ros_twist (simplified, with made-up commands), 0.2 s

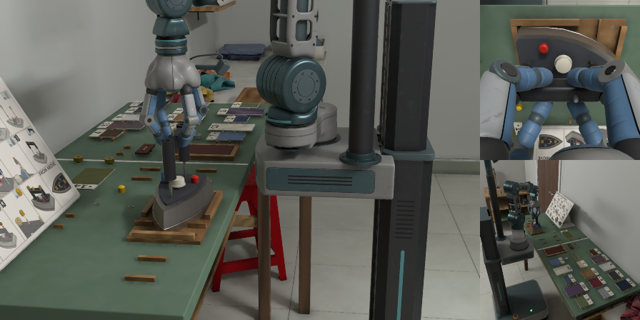R 299 324 167, 0 0 -100, 70 71 0, 33, tips 0 -25 156, 25 0 157, 0 26 157, -26 0 157. Base. Camera -12 1470 493, 15 -94 -31, -99 -15 -2

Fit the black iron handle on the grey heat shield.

twist: {linear: {x: 0.000, y: 0.000, z: -0.090}, angular: {x: 0.00, y: 0.00, z: 0.00}}
gripper: {position: 0.017}
thumb: {thumb_x: 0.000, thumb_y: 0.000, thumb_z: 0.000}
index: {index_x: 0.000, index_y: 0.000, index_z: 0.000}
middle: {middle_x: 0.000, middle_y: 0.000, middle_z: 0.000}
ring: {ring_x: 0.000, ring_y: 0.000, ring_z: 0.000}
cmd_vel: {linear: {x: 0.000, y: 0.000}, angular: {z: 0.00}}
